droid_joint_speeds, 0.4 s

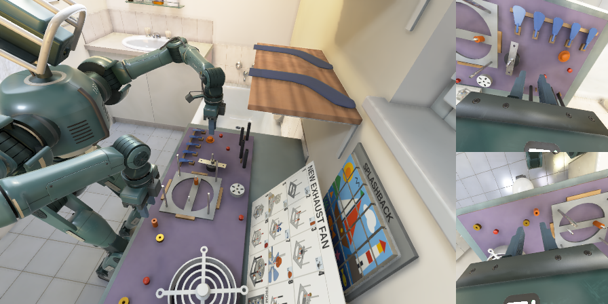R joints 125 52 -118 119 -71 80 -119, 385 -210 139, -1 0 -100, 0 100 0, 33. L joints 111 34 -103 90 -73 89 -126, 493 159 168, 0 1 -100, 0 100 1, 26. Torso joints 326. Base. Camera 622 -532 675, -6 75 -66, 99 15 7

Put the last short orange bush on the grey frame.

[-0.28, -0.13, -0.15, 0.07, -0.31, -0.32, 0.18, 0.70, 0.08, 0.28, 0.00, -0.11, -0.02, 0.17, -0.37, 0.76, -0.001, 0.000, 0.000, 0.000]
